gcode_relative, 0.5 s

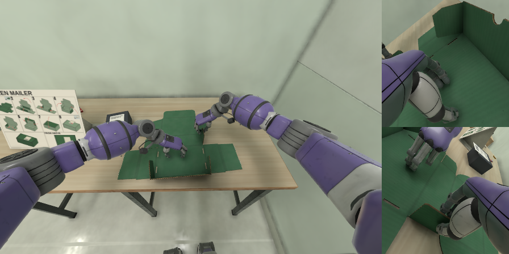R 531 -132 57, 10 0 -99, 9 100 1, 6, tips 15 35 124, 24 58 125, 6 54 126, -10 41 66. L 423 20 17, 1 -1 -100, 4 100 -1, 47, tips 16 -15 124, 23 -77 125, 6 -77 125, -10 -40 66. Base. Camera 87 -11 572, 68 -9 -73, -14 -99 0

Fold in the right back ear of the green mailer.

T1 G91 G1 X-38.9 Y-2.9 Z17.3 A-0.7 B-7.4 C0.1 S0.4
T1 M100 (thumb) 1.6 11.4 -3.7
T1 M100 (index) -1.6 -6.2 -1.7
T1 M100 (middle) -0.8 -6.2 -3.4
T1 M100 (ring) 0.0 -0.1 -2.0
T2 G91 G1 X0.2 Y0.4 Z-7.8 A0.0 B0.0 C0.0 S45.3
T2 M100 (thumb) -0.8 -0.8 1.2
